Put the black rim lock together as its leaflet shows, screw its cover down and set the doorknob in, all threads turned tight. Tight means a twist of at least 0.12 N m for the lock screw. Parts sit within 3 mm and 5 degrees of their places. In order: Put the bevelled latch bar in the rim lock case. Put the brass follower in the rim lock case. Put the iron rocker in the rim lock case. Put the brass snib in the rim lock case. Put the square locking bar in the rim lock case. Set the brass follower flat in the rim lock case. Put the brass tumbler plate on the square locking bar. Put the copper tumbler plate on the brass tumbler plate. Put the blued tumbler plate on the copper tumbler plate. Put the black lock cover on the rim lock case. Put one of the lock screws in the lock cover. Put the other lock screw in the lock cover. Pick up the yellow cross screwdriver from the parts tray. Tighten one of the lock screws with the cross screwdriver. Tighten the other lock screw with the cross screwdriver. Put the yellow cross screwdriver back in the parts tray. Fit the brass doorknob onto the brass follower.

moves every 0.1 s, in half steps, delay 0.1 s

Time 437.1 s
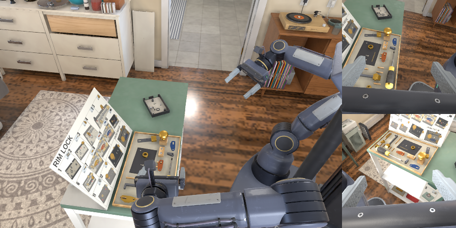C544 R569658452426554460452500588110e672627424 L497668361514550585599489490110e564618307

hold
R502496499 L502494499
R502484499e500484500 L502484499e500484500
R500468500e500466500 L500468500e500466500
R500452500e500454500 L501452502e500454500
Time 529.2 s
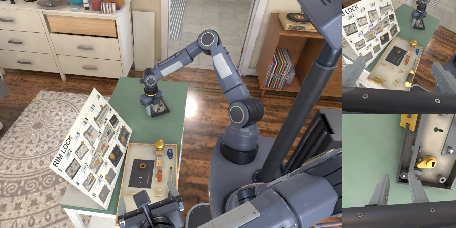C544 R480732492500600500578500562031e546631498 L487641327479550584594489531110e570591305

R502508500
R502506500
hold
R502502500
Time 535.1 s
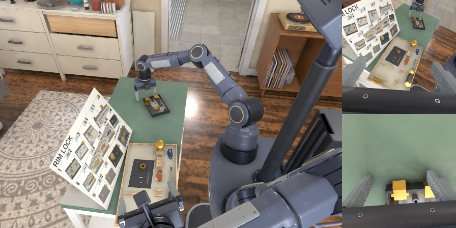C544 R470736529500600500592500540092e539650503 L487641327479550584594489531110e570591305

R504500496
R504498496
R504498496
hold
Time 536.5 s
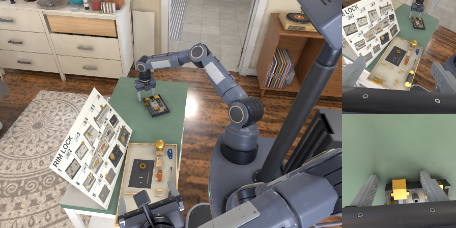C544 R470737528500600500592500540063e539650503 L487641327479550584594489531110e570591305

R502498500500500500460
R502498498500500500460
R502498498500500500468
hold
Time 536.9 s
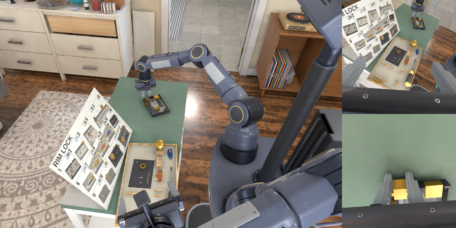C544 R470737528500600500592500540022e539650503 L487641327479550584594489531110e570591305

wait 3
R500498500
R500498502
R500498502
R500498502
R500498502
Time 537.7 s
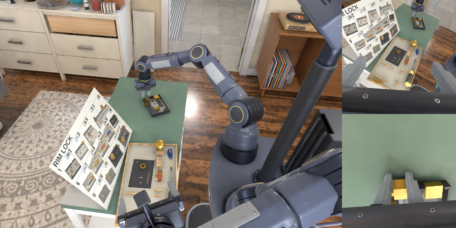C544 R470737529500600500592500540021e539650503 L487641327479550584594489531110e570591305

R500498502
hold
hold
R502498500
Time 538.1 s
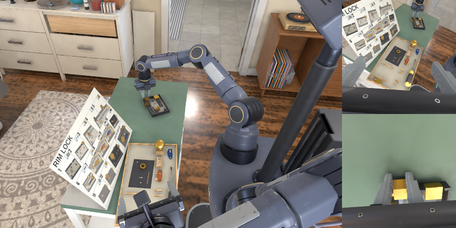C544 R469737529500600500592500540021e538651503 L487641327479550584594489531110e570591305

hold
hold
R502498500500500500510
R502498500500500500506
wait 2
R502488498
R502474498
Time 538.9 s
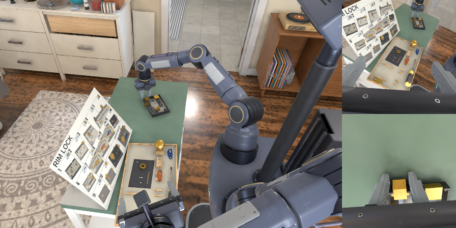C544 R469737529500600500592500540031e538651503 L487641327479550584594489531110e570591305

R507456489502498504500
R517444472507496505500
R531444452513494511500
R543462431518494514500
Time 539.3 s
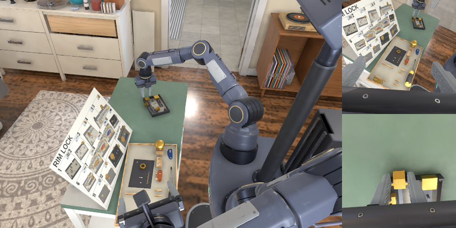C544 R471729527498600502591501541027e542643502 L487641327479550584594489531110e570591305

R553478416522492516500
R557490403524490517500e548410462
R557500401524490517500
R551512416520490514500
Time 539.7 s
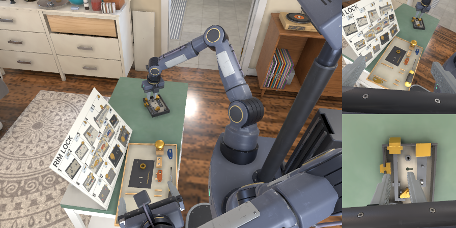C544 R480724511487598517588504547027e553623497 L487641327479550584594489531110e570591305

R535520440513494509500
R520524466506496503500
R510520485502498502500
R506512497
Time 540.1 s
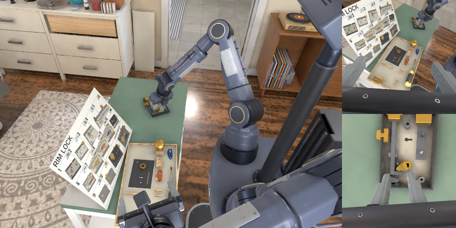C544 R487727498478594527585505552027e554616491 L487641327479550584594489531110e570591305

hold
hold
R502498498500500500487
R500500498
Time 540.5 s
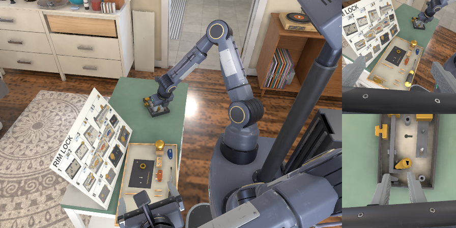C544 R488729498478594527585505552027e553616491 L487641327479550584594489531110e570591305

R500502498500502500500
R498504498
R496504496
R495506494
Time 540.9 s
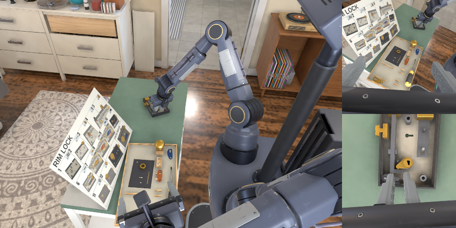C544 R487730497478594527586505551014e553617491 L487641327479550584594489531110e570591305

R498506496
R500508498
R500508500
R502508500
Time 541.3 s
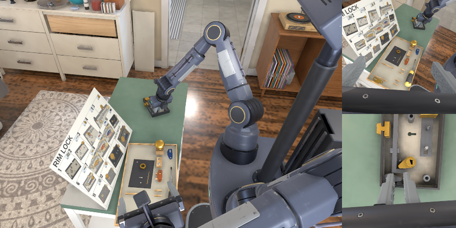C544 R486732496479594527586505551014e551618491 L487641327479550584594489531110e570591305

R502508500
hold
R502502498
R502500500
